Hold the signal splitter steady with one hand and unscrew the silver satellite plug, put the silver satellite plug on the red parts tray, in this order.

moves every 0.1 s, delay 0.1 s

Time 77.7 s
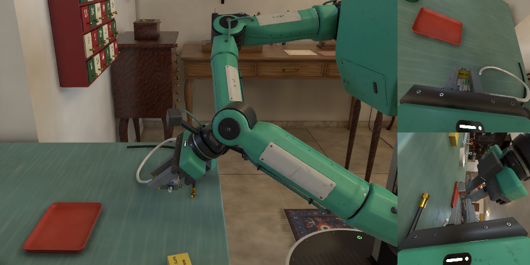C522 R486591428437510423512403478011e528540552 L475593418426565519506478597024e600595381

R502501503499501495500
R501499506498502488500e499495498
R502498509498504480500
R503498512498506473500
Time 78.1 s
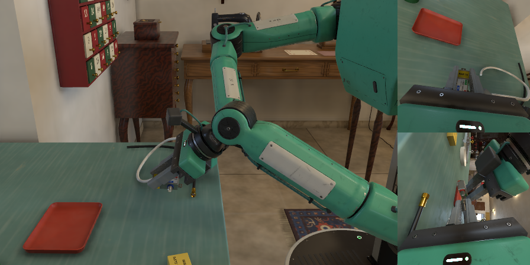C522 R486592430437519425495402480011e528540555 L476593418426565519506478597024e599596381

R503498512498506472500 L499502498498498500500
R502499509499505476500 L496506495496495500500
R501500508499505476500 L492511491494492500500
R502500509498506473500 L490515488492489499500
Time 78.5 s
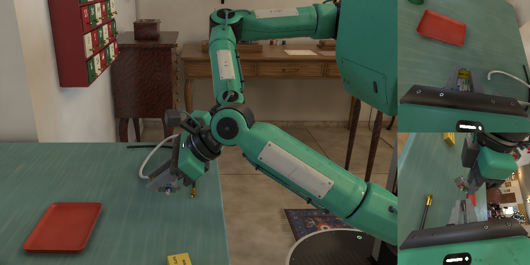C522 R487591434442540429457411485011e527529558 L473596416425566511499483599024e598596382

R503500510498507471500 L489517487491488499500
R503500510499506471500 L489516486490488499500
R504501509499506472500e506463481 L491515488492490499500
R506504510499506473500 L494513492494492500500
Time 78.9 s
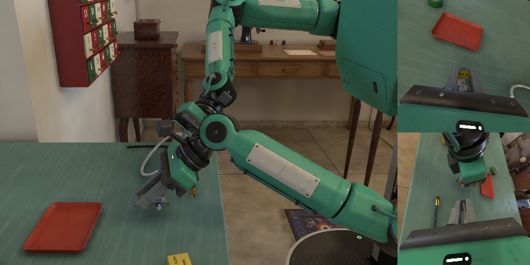C522 R487591437457560432423437493011e528514557 L468603410426567490483496598024e594597386

R505508508499508476500 L497510495496495500500
R501510505500511481500e516467453 L499507498
R496511501500513485500e509491464 L501505500
R492512496499515486500e501517478 L501505501
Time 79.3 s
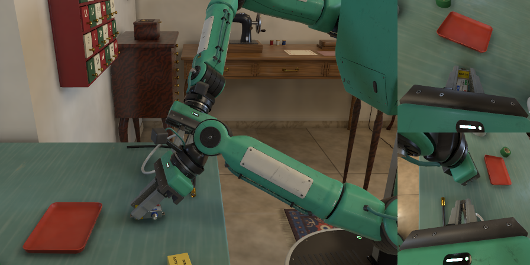C522 R485593438467569436408460504011e531503550 L467606408427567485479499598024e594598388

R493516496499516486500e489554498
R491517497499518485500e483581516
R485520501499520482500e488584509
R485519499499519482500
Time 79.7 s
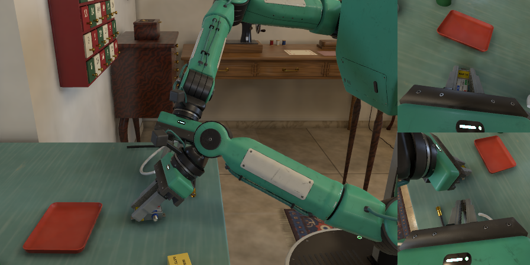C522 R478600435469576443406485532011e528521548 L467607409427567485479499598024e594598388

R491517497499515486500 L502501500
R495514497499511491500 L502500500
R498512499499506496500
R500509501
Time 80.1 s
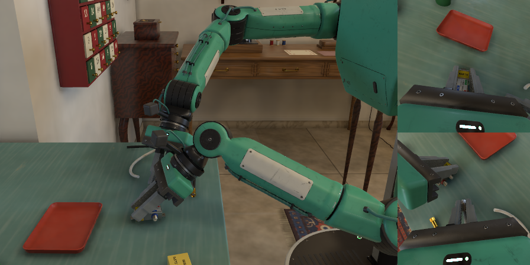C522 R474607434472580447412501547011e529530544 L467607408427567485479499598024e594598388

R502504502e503526493
hold
hold
R502499501
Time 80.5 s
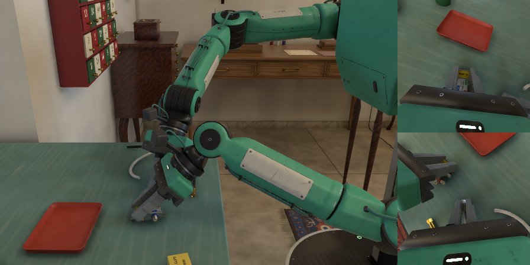C522 R474608434472580447412501547011e529532545 L467607408427567485479499598024e594598388

R502499501500501500513 L501501501500499500522
hold
hold
hold
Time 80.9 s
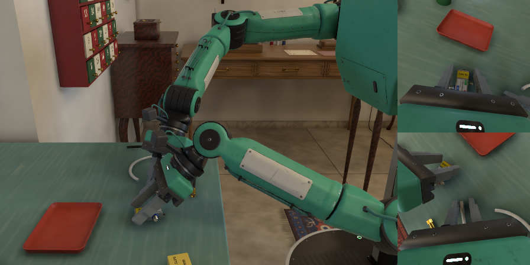C522 R474608434472580447412501548024e529532544 L467607408427567484478499597046e594598388

R503497501
R503489503
R505480507 L502498501
R509475519 L504489501
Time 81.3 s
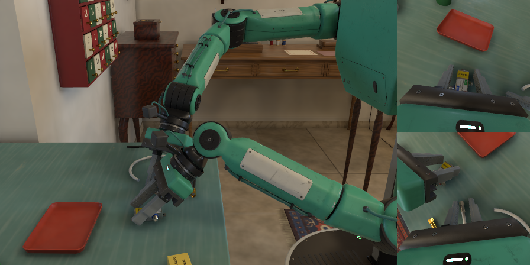C522 R474604435472580447412501548024e528529547 L467607408427567484478499598046e594598388

R514476532e495490528 L506479503e488496505
R517480543e496488537 L508475510499495501500e481480492
R519486547e497492540 L509479517499489501500e473462481
R519490548e499497541 L507488519499484500500e466450480
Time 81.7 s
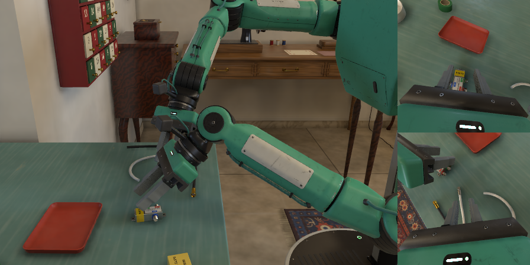C522 R481596451471580447412501548024e527517564 L470598412428566478470499596046e590590382

R519491548e501499541 L506498521500482500500e461450491
R519491548e503499541 L506502521500480500500e459458505
R520491548e505499541 L507502522499480500500e460471518
R520491549 L507501523499481501500e462481528
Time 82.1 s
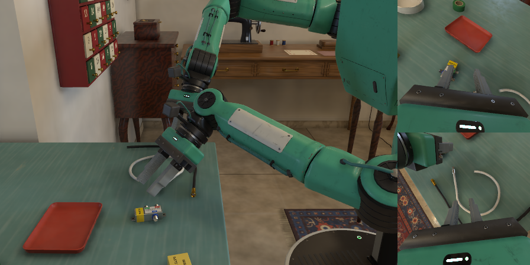C522 R488591471471580447412500548024e530511584 L472598421437565458445500583046e577572380

R520491549 L507502524499481501500e465489534
R520491548 L507502524500481500500e466492538
R520492548 L507503524500481500500e467491539
R520492548 L507502522500482500500e470489538
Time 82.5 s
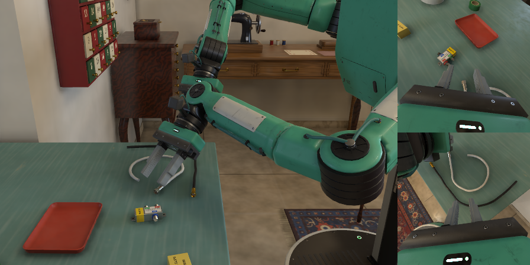C522 R496587491471580447412500548024e537507605 L475599430450564442424499565046e565567391

R519492547 L507502520499484500500e474490537
R517493539 L506502516500487500500e480493532
R513495528 L505501512500491500500e485496526
R508499515 L503501505500495500500e490498518
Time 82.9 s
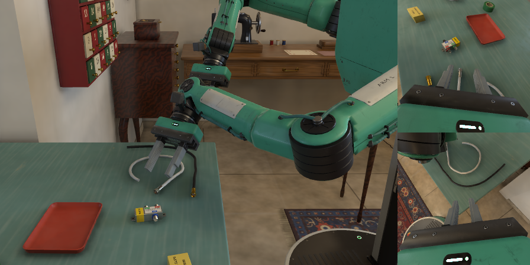C522 R502583508471580447412500548024e546506621 L477600437462564433413499549046e557563401

L501501501
hold
L502501500
L502501500
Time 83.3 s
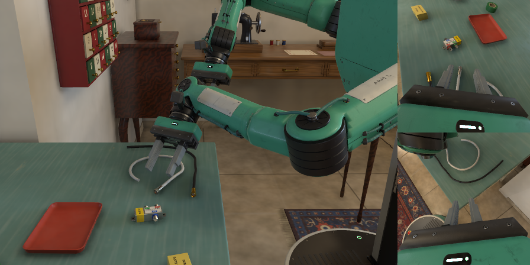C522 R502583509472580447412500548024e547506622 L476600438463564432412499547046e557563402

L502504498
L502508495500499500500e496499507
L502512493500498500500e495495507
L501514492500498500500e494493507
